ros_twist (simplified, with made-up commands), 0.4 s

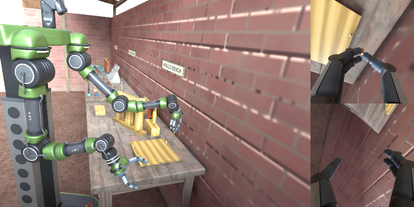R 556 -219 114, 81 30 -50, 17 69 70, 104, tips 0 -61 145, 12 60 147, -12 60 147. L 743 285 130, 0 0 -100, 71 71 0, 1, tips 0 9 145, 12 -10 147, -12 -8 147. Base. Camera 626 -1017 745, -3 95 -31, 99 6 8

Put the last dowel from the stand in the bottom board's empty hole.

right_twist: {linear: {x: 0.000, y: 0.001, z: 0.000}, angular: {x: 0.00, y: 0.00, z: 0.00}}
right_gripper: {position: 0.104}
right_thumb: {thumb_x: 0.000, thumb_y: 0.000, thumb_z: 0.000}
right_index: {index_x: 0.000, index_y: 0.000, index_z: 0.000}
right_middle: {middle_x: 0.000, middle_y: 0.000, middle_z: 0.000}
left_twist: {linear: {x: 0.009, y: -0.109, z: -0.040}, angular: {x: 0.00, y: 0.00, z: -0.22}}
left_gripper: {position: 0.000}
left_thumb: {thumb_x: 0.000, thumb_y: 0.000, thumb_z: 0.000}
left_index: {index_x: 0.000, index_y: 0.000, index_z: 0.000}
left_middle: {middle_x: 0.000, middle_y: 0.000, middle_z: 0.000}
cmd_vel: {linear: {x: 0.000, y: 0.000}, angular: {z: 0.000}}
